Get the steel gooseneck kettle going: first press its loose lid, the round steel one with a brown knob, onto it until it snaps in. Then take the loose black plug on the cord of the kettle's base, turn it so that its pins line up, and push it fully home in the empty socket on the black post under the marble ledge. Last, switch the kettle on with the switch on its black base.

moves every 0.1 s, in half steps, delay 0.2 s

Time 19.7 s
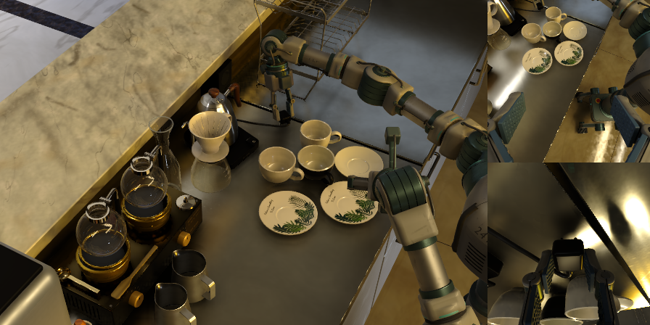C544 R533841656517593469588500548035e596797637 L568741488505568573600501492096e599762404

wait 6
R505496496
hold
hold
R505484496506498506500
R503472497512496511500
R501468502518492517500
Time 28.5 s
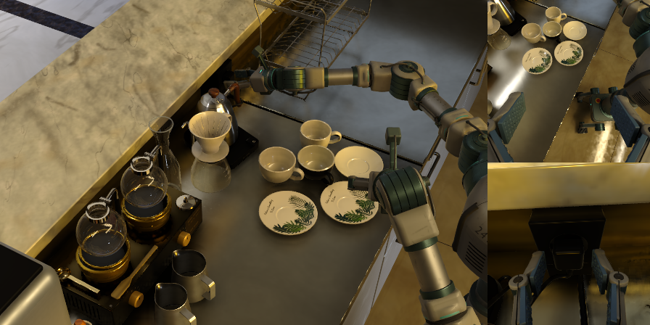C544 R495830682419537545548500588055e620804653 L569741488505568573600501492096e599762404

R557486463499498496500
R568484449495498491477
R570482436491498484500
R567484426488496476486
R560488418487496473500
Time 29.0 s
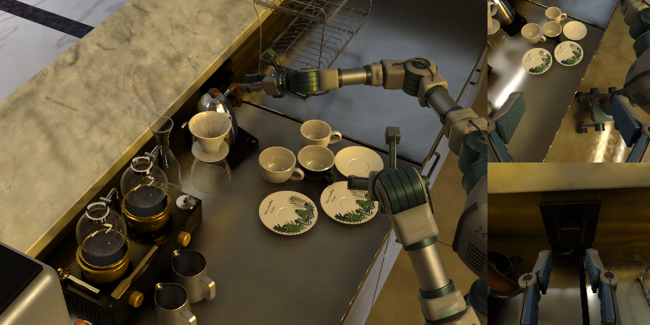C544 R508828673420542543547500588031e634803657 L569741488505568573600501492096e599762404

R549490411485496473489
R533494406485496473500
R519496400488494475496
R509500396488494476500e446484488
R503500396488496476500
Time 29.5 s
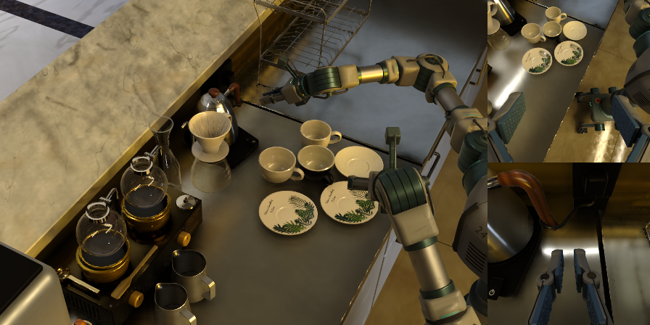C544 R521826650431564534544499590010e633801657 L569741488505568573600501492096e599762404

R501496403489498478500
R500500414490498482493
R500500433493496485500
R502498453494498489500
R503496476
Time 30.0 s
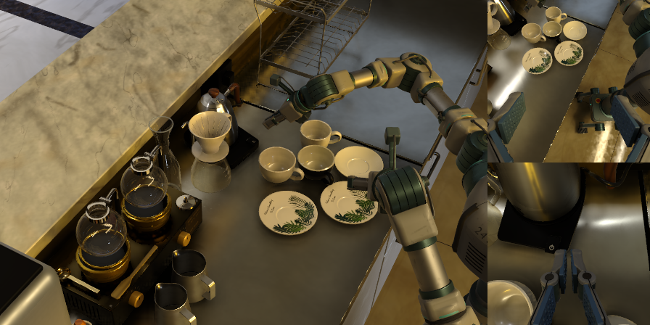C544 R522827627443578526541500591000e622798653 L568741488505568573600501492096e599762404

hold
hold
hold
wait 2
R501498497
hold
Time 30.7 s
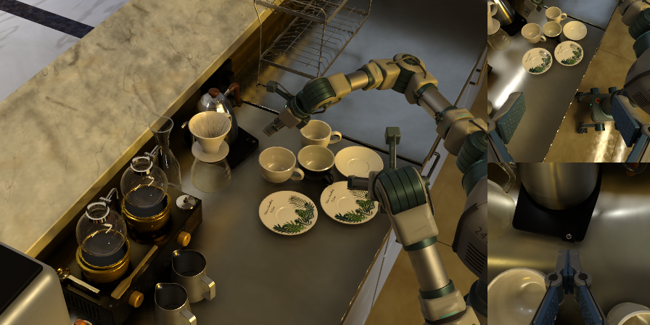C544 R522827621446581524541500591000e618797652 L568741488505568573600501492096e599762404

hold
hold
R487506506
R471516513
R460524519
R458526520
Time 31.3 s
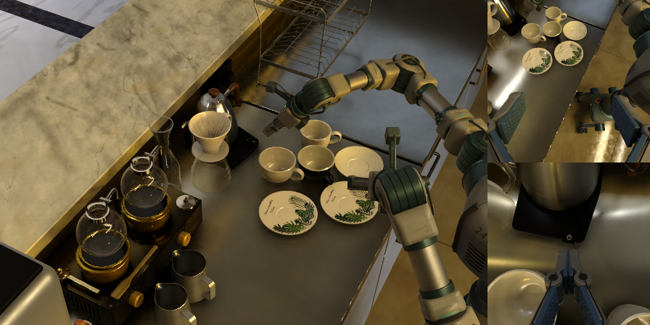C544 R519829622447581524541500591000e616798651 L569741488505568573600501492096e599762404

R469526514
R483524507501498502500
R494520502
R499518498
R501516497
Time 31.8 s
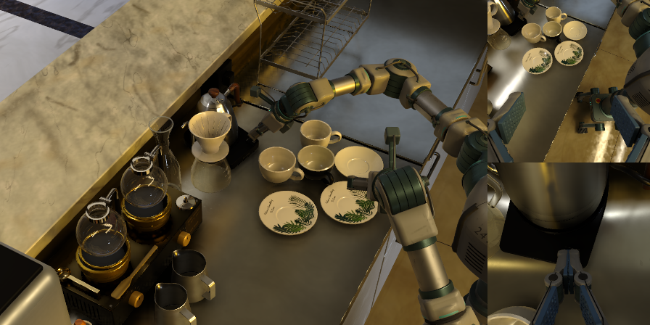C544 R511837626446581523540500592000e612800649 L568741488505568573600501492096e599762404

R503516497
R502512499
hold
hold
hold
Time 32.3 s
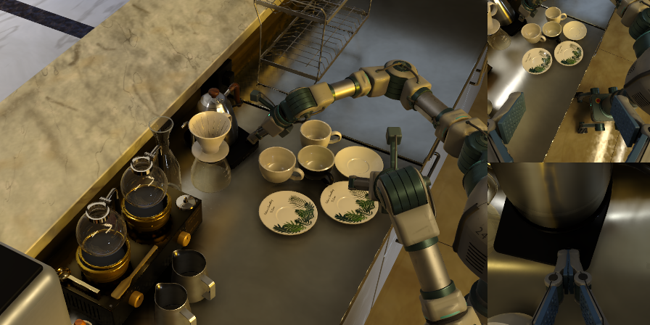C544 R511840626445580524540500592000e613801649 L569741488505568573600501492096e599762404

R503488497
R509464495
R529446487e510480505
R553446475e519476509
R555456474e517488507
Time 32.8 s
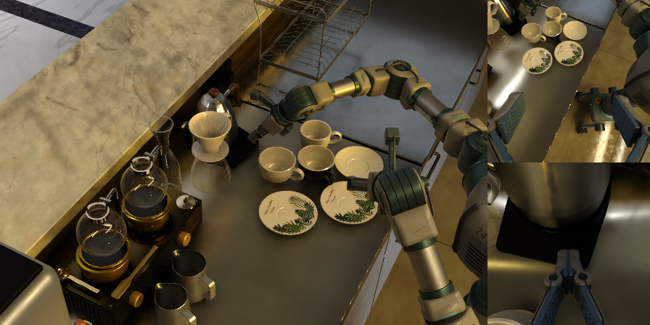C544 R512835626446581523540500592000e614799650 L568742488505568573600501492096e599762405

R542468480e509494503
R522486491
hold
hold
hold
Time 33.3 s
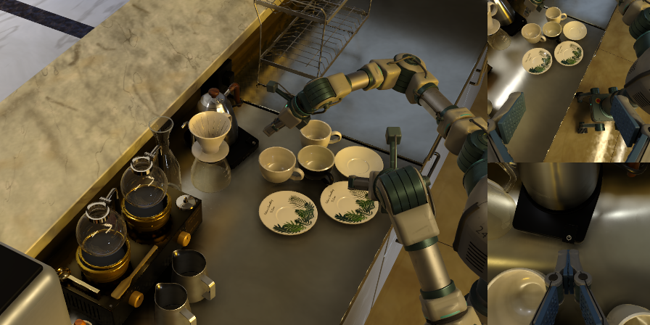C544 R522827621446581524540500592000e618797652 L569741488505568573600501492096e599762404

hold
hold
R513480489500500500519
R526460483500500500540
R539442477500500500540
R548432472500502500540
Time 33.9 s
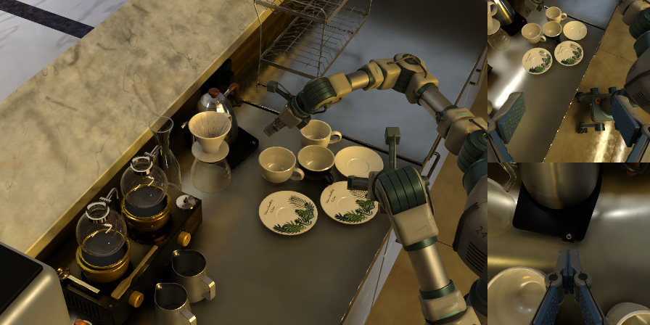C544 R523825620446581523540500592000e619796652 L568741488505568573600501492096e599762404

R548428472500502500540
R545434475499500498540
R536448480499500498540
R524462484500500500540
R514480491500500500540
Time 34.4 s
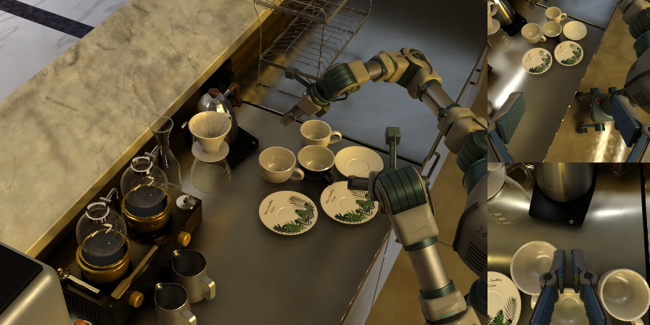C544 R534810614446581524540500592016e620793652 L569741488505568573600501492096e599762404

R505492496500500500540
R501496497500500500526
hold
hold
hold
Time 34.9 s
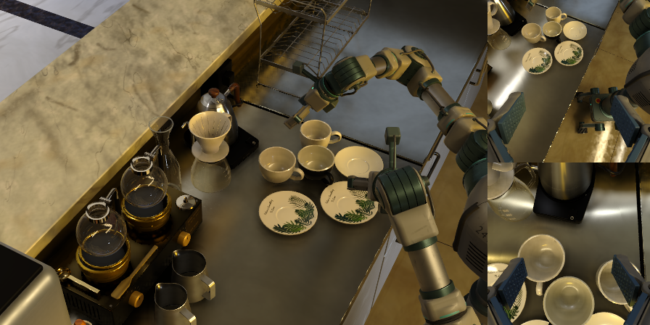C544 R537805613446581524540500591096e620791652 L568741488505568573600501492096e599762404

hold
hold
hold
hold
hold
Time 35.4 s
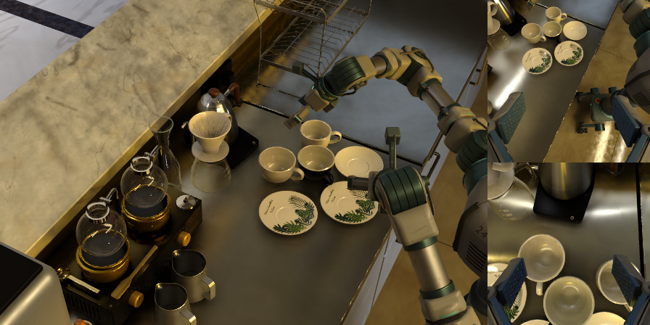C544 R537805613446581524540500591096e620791652 L568741488505568573600501492096e599762404

hold
hold
hold
hold
hold
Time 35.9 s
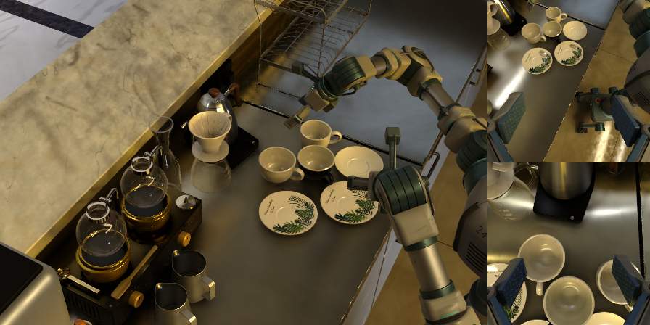C544 R537805613446581524540500592096e620791652 L568741488505568573600501492096e599762404

done
